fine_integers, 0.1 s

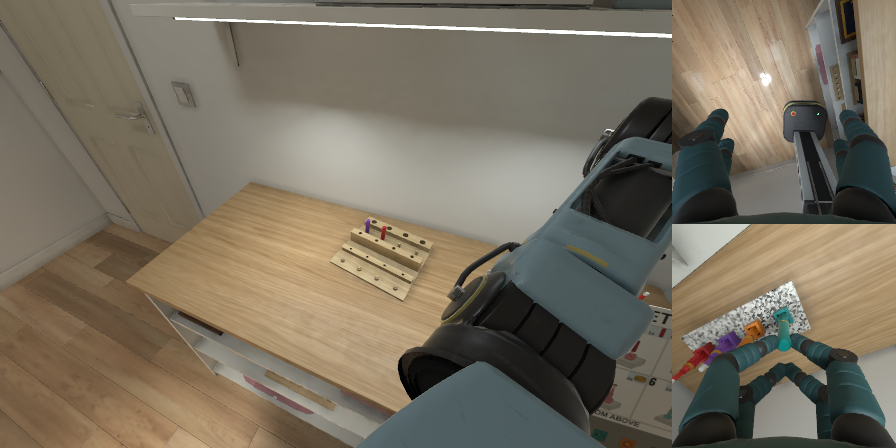R 2 -758 142, 0 0 -100, 100 -5 0, 7, tips 18 -11 130, 19 12 131, -19 6 130, -19 -3 130. L 509 213 341, 0 0 -100, 0 -100 0, 112, tips 19 66 131, 19 -66 131, -19 -66 131, -19 66 131. Base. Head -46 41. Camera 111 -62 634, 52 -54 -66, -72 -70 0
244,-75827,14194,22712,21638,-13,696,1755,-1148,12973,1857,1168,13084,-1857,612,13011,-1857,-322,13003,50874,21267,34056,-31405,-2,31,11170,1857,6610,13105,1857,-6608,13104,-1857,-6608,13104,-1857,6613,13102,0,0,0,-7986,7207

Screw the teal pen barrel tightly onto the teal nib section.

-24,-75785,14151,24395,19767,-23,0,1866,1254,11673,1807,-2713,10246,-1857,-2871,10253,-1857,3102,10143,50880,21277,34047,-31405,-4,31,11170,1857,6610,13104,1857,-6608,13104,-1857,-6608,13104,-1857,6614,13101,-19,-12,2,-7972,7205
